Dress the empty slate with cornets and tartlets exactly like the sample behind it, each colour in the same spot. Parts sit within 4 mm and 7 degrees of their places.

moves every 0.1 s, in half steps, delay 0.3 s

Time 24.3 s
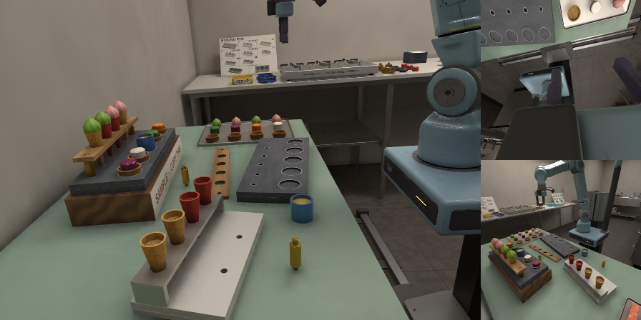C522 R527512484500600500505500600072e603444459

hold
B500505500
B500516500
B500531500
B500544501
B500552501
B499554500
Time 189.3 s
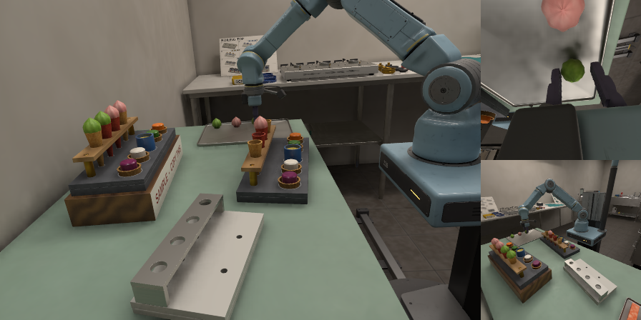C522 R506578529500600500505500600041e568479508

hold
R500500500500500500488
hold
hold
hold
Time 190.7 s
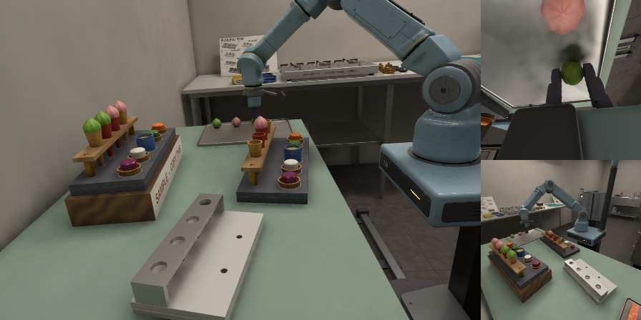C522 R506578529500600500505500600031e568479508

R497450420500502500500
R497450410500504500500
R495452404500504500500
R495456404500504500500e509466453
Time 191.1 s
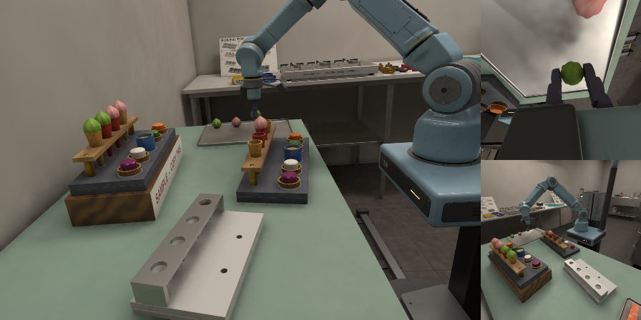C522 R505568517500600500505500600031e570471500

R497458402500504498500
R497460402500504498500
R496462400500504500500
R496464400498506500500
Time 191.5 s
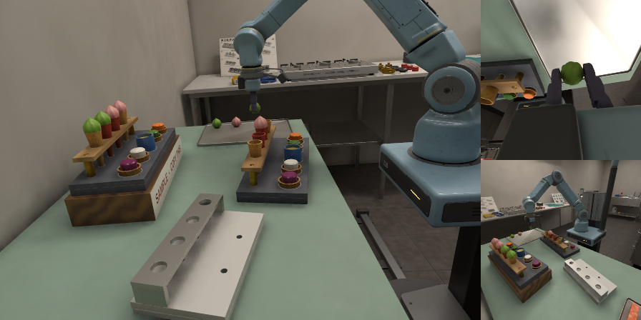C522 R504558496500600500509500600031e572463488

R496466398498506500500
R496468400500504500500
R496470398500504500500
R496474398500506498500
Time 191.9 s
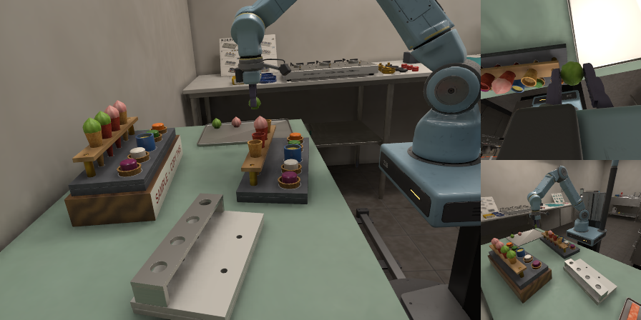C522 R503550474500600500513500599031e573457476

R493478397e491498463
R495482396500504500500
R496490398500504500500
R495496396500504500500
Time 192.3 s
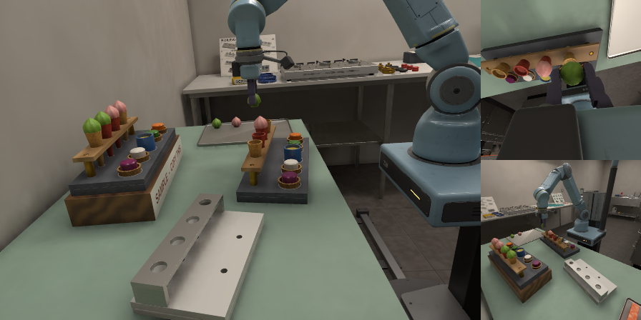C522 R502545454500600500516500599031e573455468

R495508394498504500500
R497518402498504500500
R497532420
R497540445
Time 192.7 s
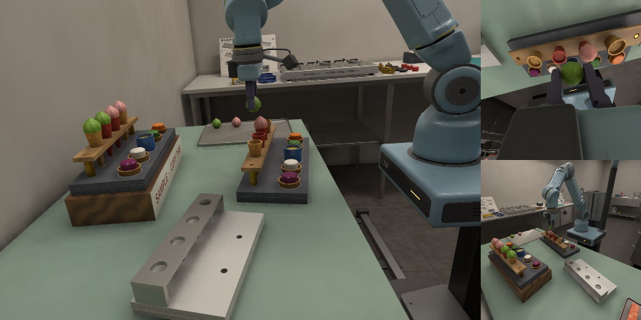C522 R500543431500600500519500598031e569456459

R498536467500500500500
R500526484
R501512496
hold
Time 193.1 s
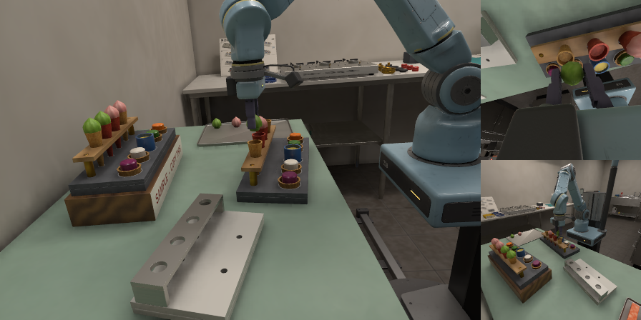C522 R500550415500600500520500598031e563460451

R500500500
hold
hold
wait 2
R500506500
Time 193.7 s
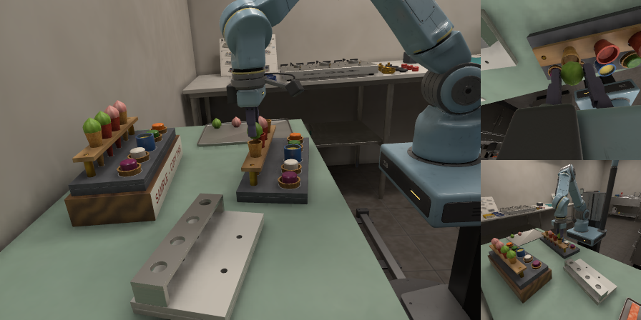C522 R500552414500600500520500598031e561461450

R498512500
R499514502
R500514502e489506507
R500514500
R498512500
R500506500
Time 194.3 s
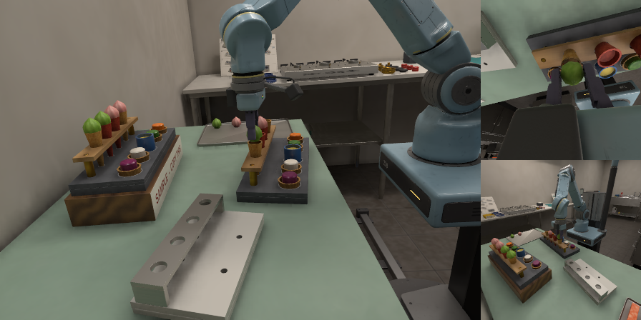C522 R499554414500600500520500598031e560462450

hold
hold
R500500500500500500510
hold
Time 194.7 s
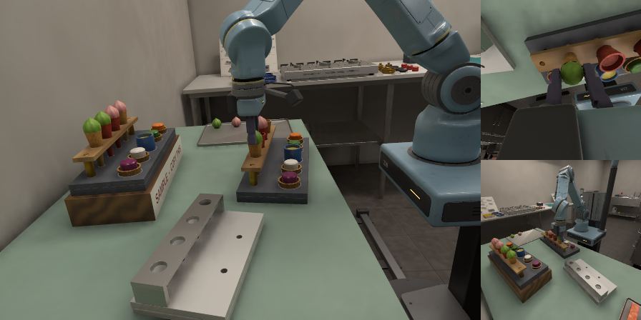C522 R499557414500600500520500598031e558463451

hold
hold
R500498500
R500486498
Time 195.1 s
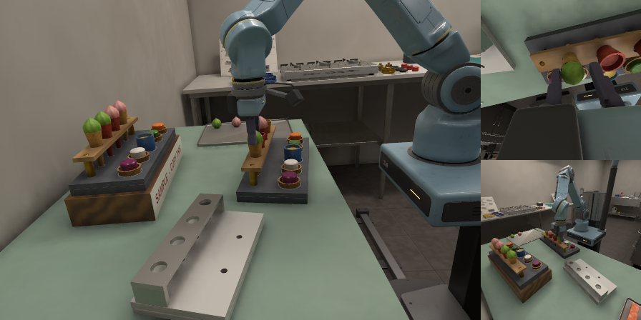C522 R499557414500600500520500598041e558463451

R499474496
R500462498
R499456506
R497462530
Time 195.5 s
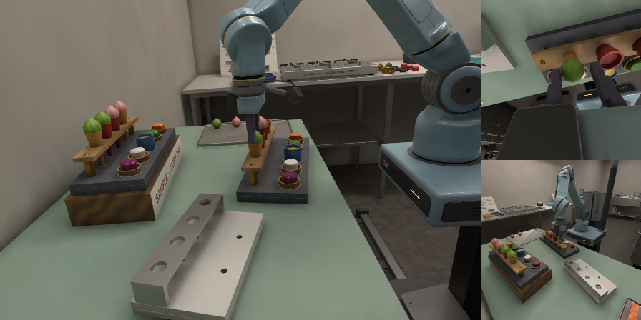C522 R499554414500600500520500598041e559462451

R494476553
R492490578500498500500
R492498595500496500500
R492506601
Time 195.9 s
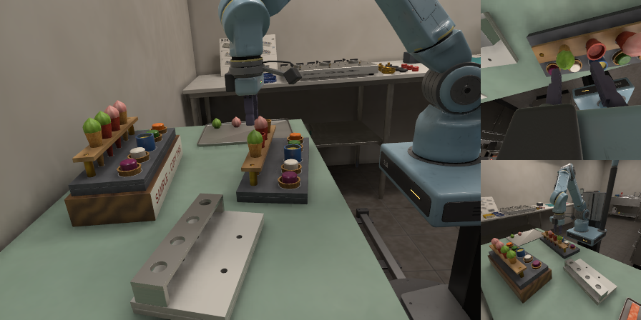C522 R499547418500600500520500598041e563459452

R490512601500496500500
R492514601500496500500e502508551
R490516603500496500500
R491516599500494500500
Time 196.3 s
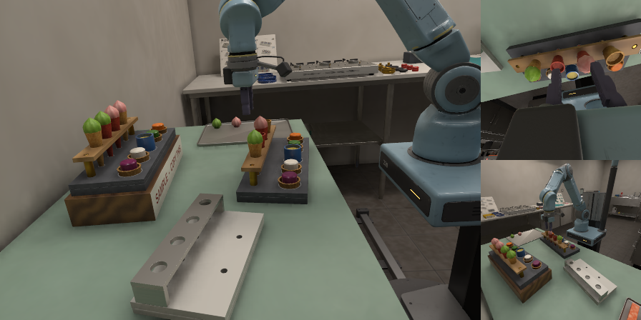C522 R497547441500600500518500598041e566458463

R491518597
R492520601500496500500
R490522603500494500500
R491520599500494500500
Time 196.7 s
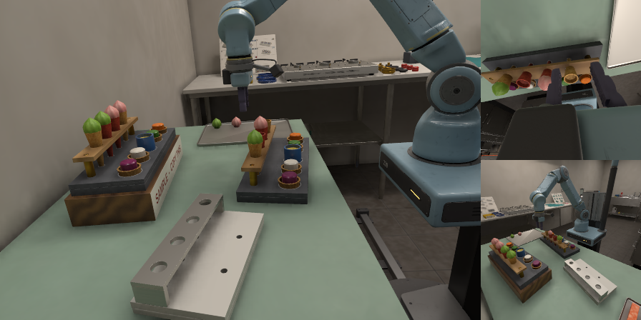C522 R496550461500600500514500599041e566460471

R491522599502496500500
R491524599500496502500e494528553
R491524599500496502500e495532557
R491526599500496500500
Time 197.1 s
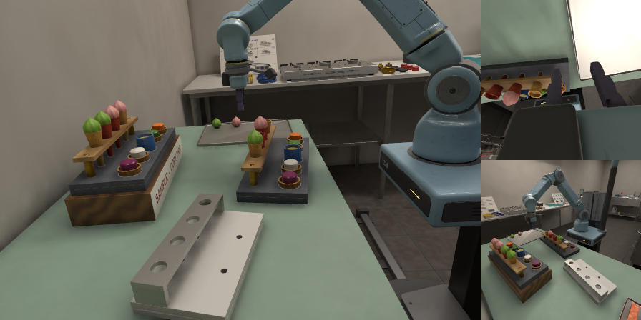C522 R494555483501600500510500599041e565464481

R491528597500496500500
R490528595500496500500
R492528593
R493528580500498502500
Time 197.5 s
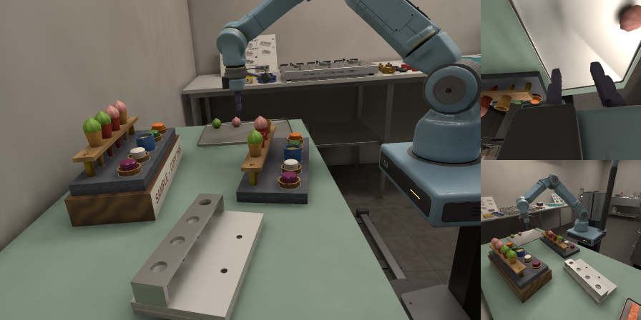C522 R492561508500600499507501600041e563473495

R495526565
R496518542
R496514526502500500500
R498508511
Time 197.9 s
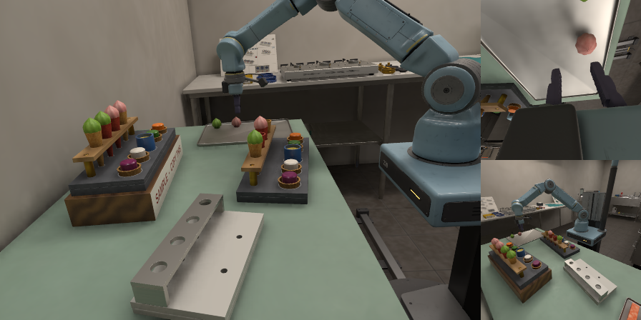C522 R491566524500600499505501600041e562480502

hold
hold
hold
hold
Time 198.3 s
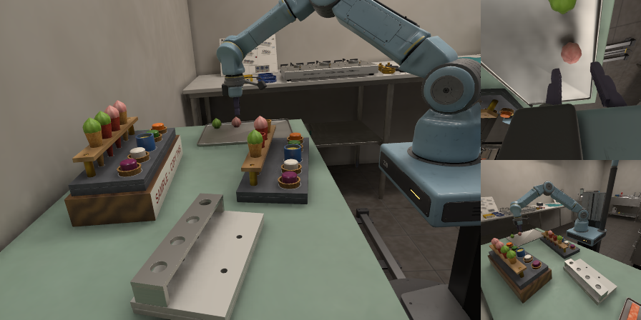C522 R490569529500600500505500600041e561484505

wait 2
R496504501
R492512502
R492524502
R494534501
R497536503
R497528503
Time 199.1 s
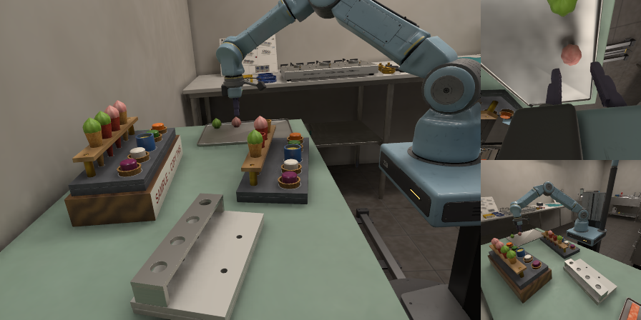C522 R490570529500600500505500600041e560485505

R499520502
R498512500
hold
hold
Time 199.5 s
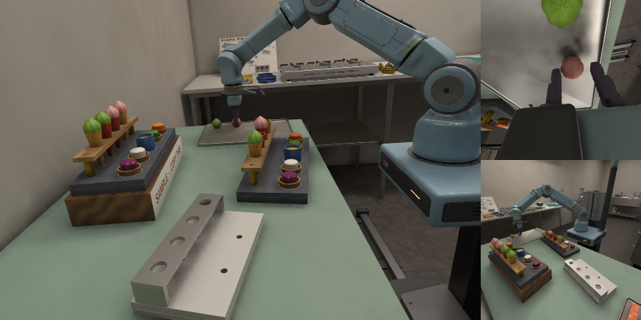C522 R489577529500600500505500600041e557489507

hold
R500500502500500500488
hold
R500500500
hold
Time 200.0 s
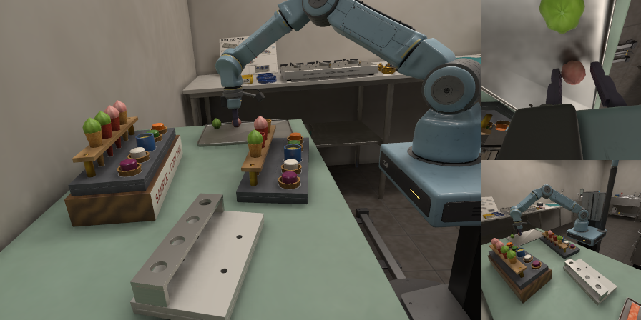C522 R488578530500600500505500600041e557490507

hold
R500500500500500500497
R500500500500500500497
hold
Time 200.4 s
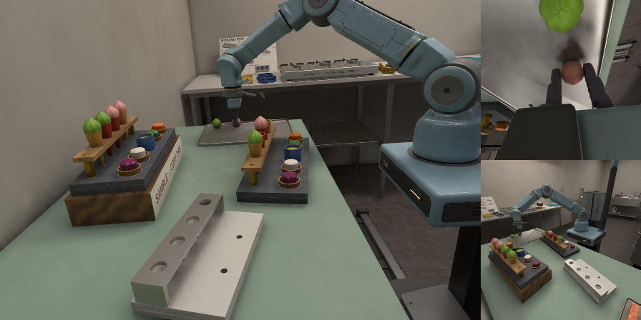C522 R488579530500600500505500600032e557490507

hold
R501486498
R503472489e512484497
R510458465500502500500
R518454438
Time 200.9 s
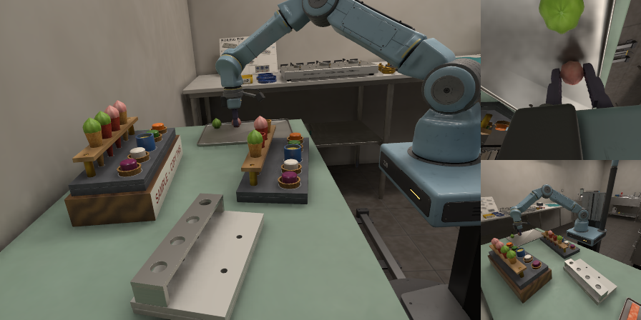C522 R489578530500600500505500600031e557490507

R523448416500504500500
R527452407500506500500
R528458405500508500500
R529460398500508498500
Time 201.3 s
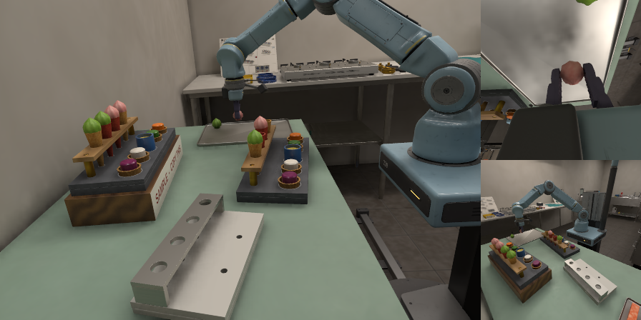C522 R492567517500600500507500600031e562478500

R527464401500508498500
R527466401500508500500e526456453
R529468398500508500500
R529472400498508499500
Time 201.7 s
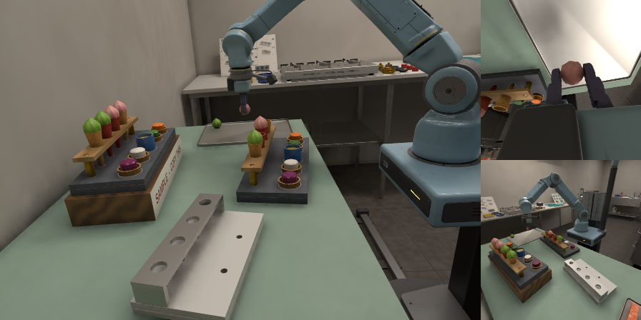C522 R497560498500600500512500599031e566468491

R529478398498506499500
R529482398500506500500
R526490411
R519498427500502498500
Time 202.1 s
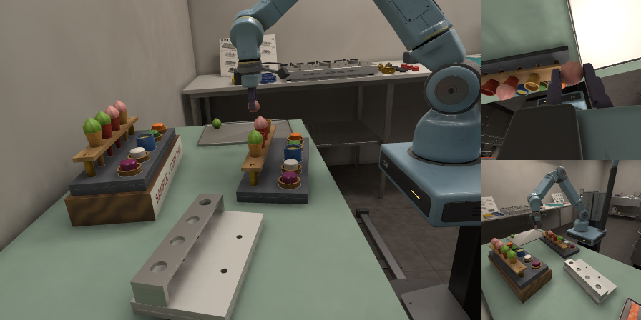C522 R504553473500600500519500598031e572458477

R513504452
R507508471
R505506486
hold
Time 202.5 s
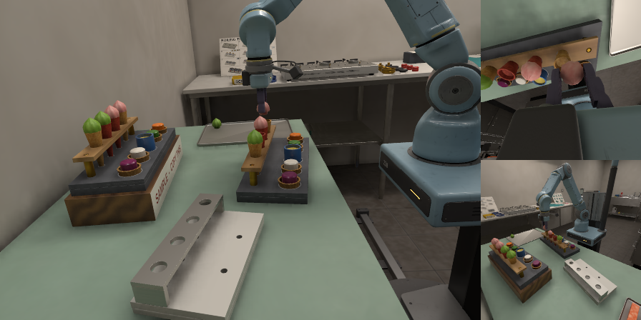C522 R508551458500600500521500598031e574455470

R500500500
hold
hold
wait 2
R498506500
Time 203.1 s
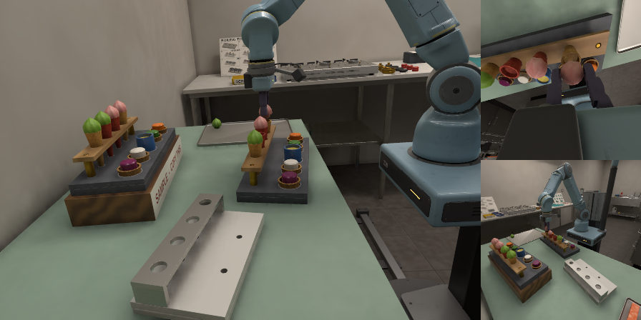C522 R509552455500600500521500598031e574454468

R497512503
R497516503
R498516500
R500516500
R500512500
R500506500
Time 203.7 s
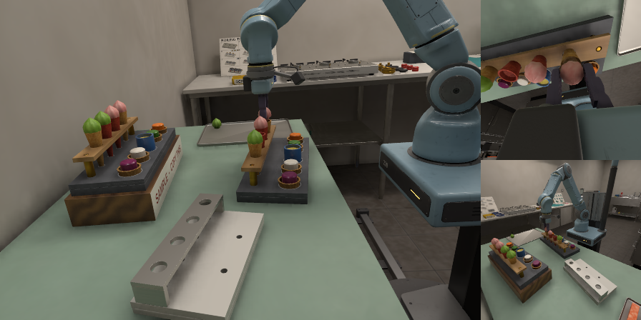C522 R508555455500600500521500598031e572456469

hold
hold
R500502500500502500510
hold
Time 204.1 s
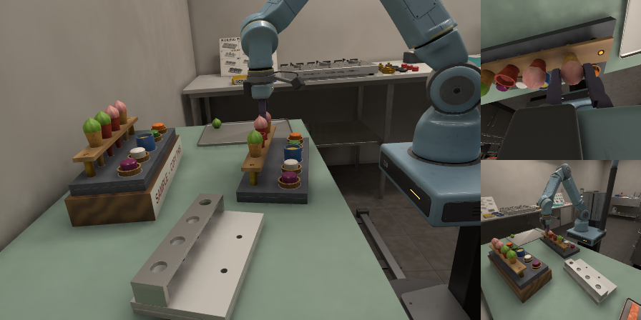C522 R508557455500600500521500598031e571456469

hold
hold
R500496500
R500486498
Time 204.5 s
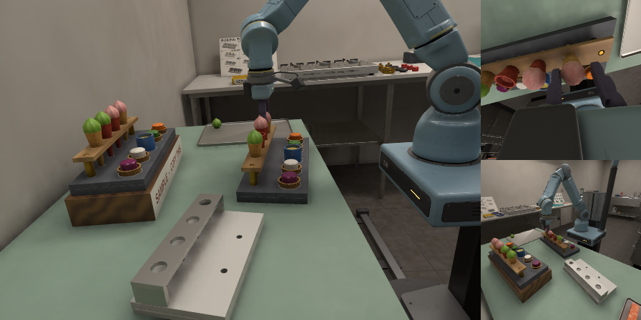C522 R508557455500600500522500598041e571456469

R499472496
R500458498
R497452505
R488464526500498500500
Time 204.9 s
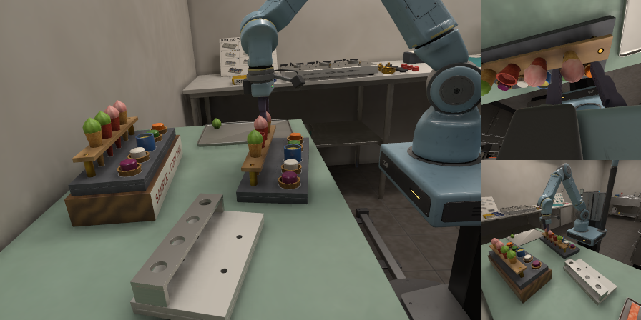C522 R508555455500600500522500598041e572456469

R475480549e498508527
R464498573500496500500
R458512588500494500500
R454520591500494500500
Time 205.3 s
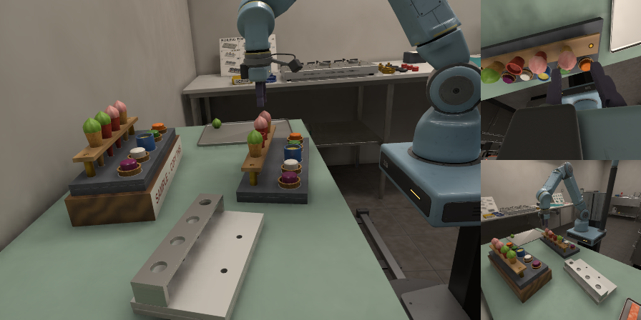C522 R506547459500600500521500598041e575454468

R457526593500494500500
R456528591500494500500
R454530591500494500500
R456532589500492502500
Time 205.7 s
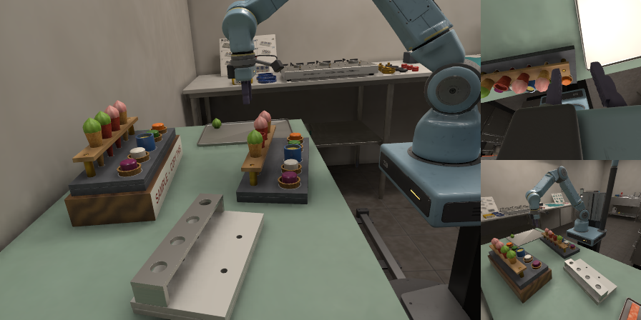C522 R496550480500600500516500599041e568461480

R458534590500492502500
R458534588500494500500e467560549
R456534589500494500500
R456536589500494502500
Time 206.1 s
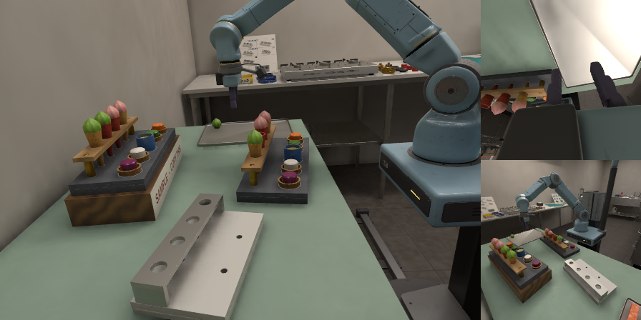C522 R487557500500600500510500599041e560473490

R459536586500494502500
R465532574
R471524558500498500500
R479516540
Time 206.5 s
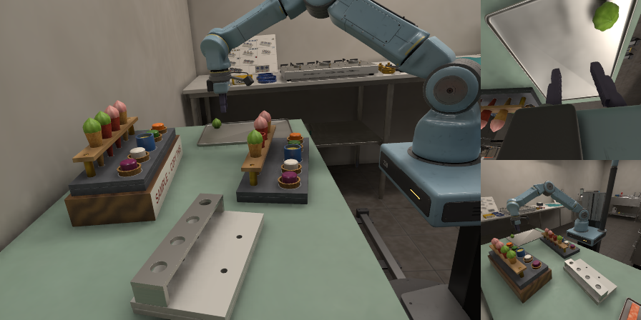C522 R479564518500600500506500600041e554484498

R486510526
hold
R499502502
hold
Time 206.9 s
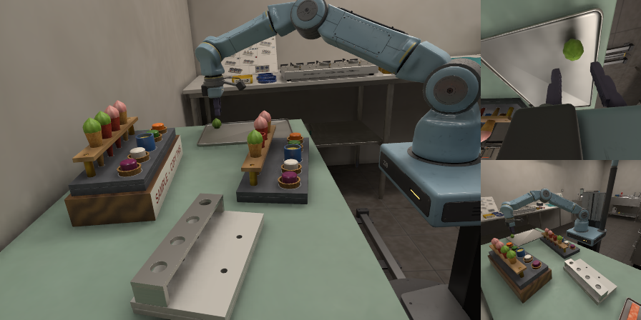C522 R473569530501600500505500600041e547499503

hold
hold
hold
hold
R496504499
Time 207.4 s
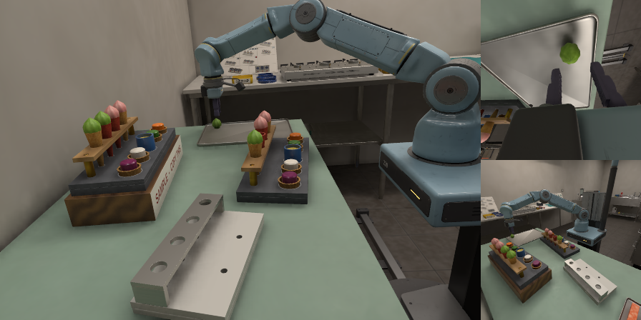C522 R473569530500600500505500600041e547499503

R491512498
R491526498
R494534499
R497534503
R497528503
R499518502
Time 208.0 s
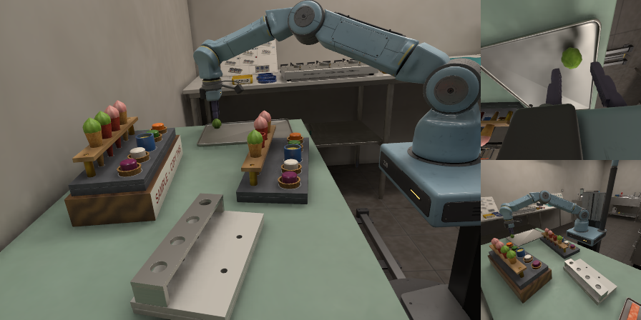C522 R471572530500600500505500600041e546502503

R499512502
hold
hold
hold
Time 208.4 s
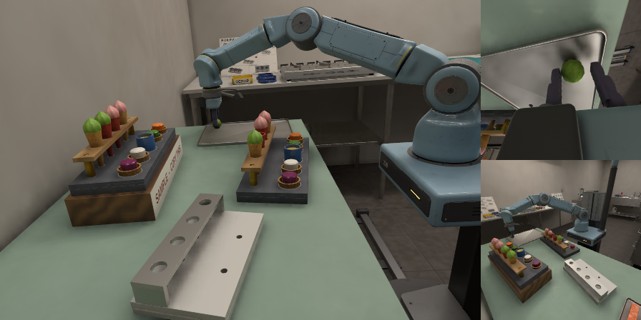C522 R471578530500600500505500600041e544505503

R500500500500500500488
R500500500
hold
hold
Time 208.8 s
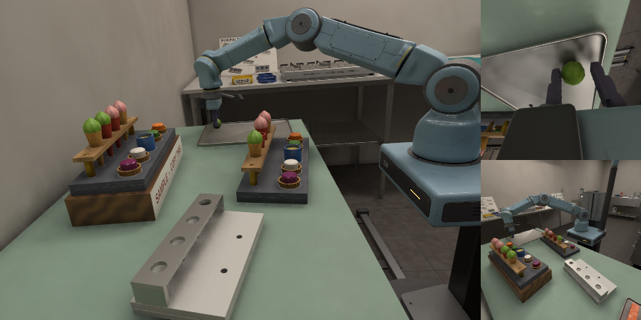C522 R471579531500600500505500600040e544506503

R500500500500500500496
hold
hold
R501488496
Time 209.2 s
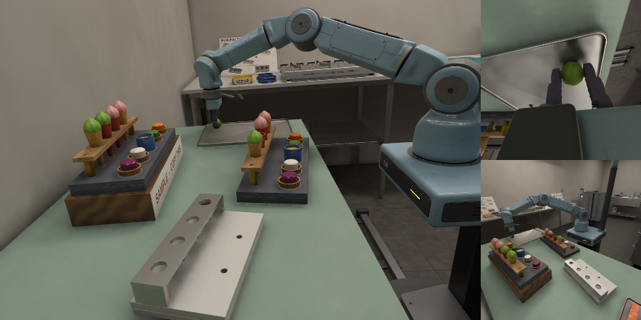C522 R471579530500600500505500600031e544506503

R503472489
R512456464
R520448439500502500500e529430483
R526444420
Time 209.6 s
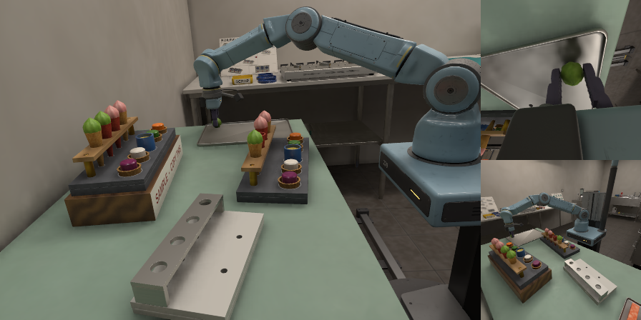C522 R471577530500600500505500600031e544505503

R528446413500504500500
R530448404500504500500
R532450404500504500500
R532454404500504498500
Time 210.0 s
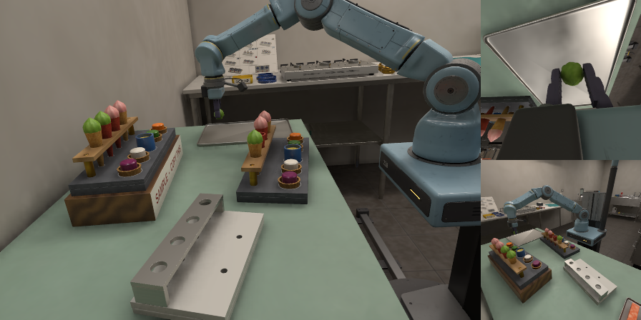C522 R475566516500600500506500600031e550491499

R530458404500506498500
R532460402500506498500
R531462400500506500500e528454456
R533464399500504500500
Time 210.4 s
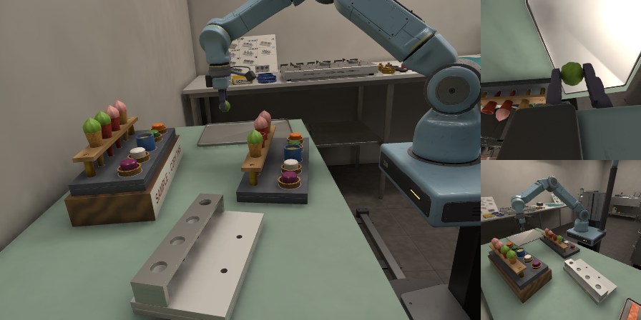C522 R483554493500600500511500599031e558473486

R533468399500504498500
R531472398500504498500
R531478398500504500500
R535484399498506500500
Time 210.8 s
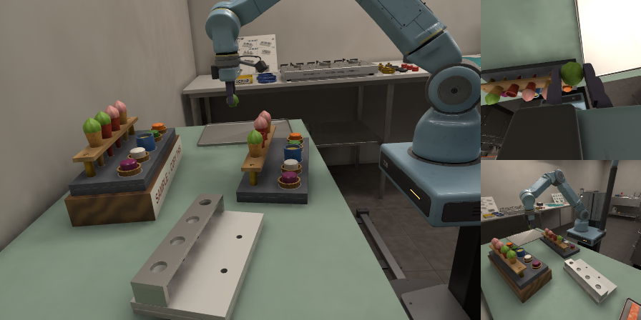C522 R490546470500600500515500599031e564463476

R535490397
R533502397500504500500
R532516402e500496465
R526532420500502500500
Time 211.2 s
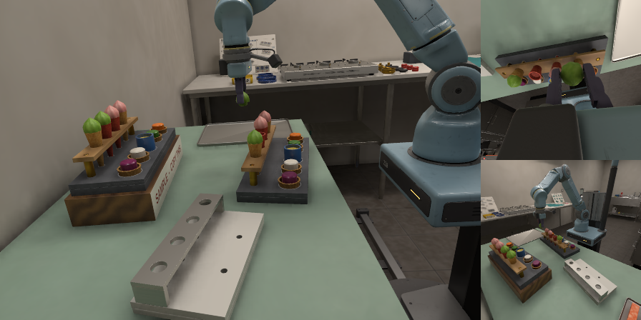C522 R496543448500600500518500598031e568457465

R519542442500502498500
R510538465
R506526484
R503514495
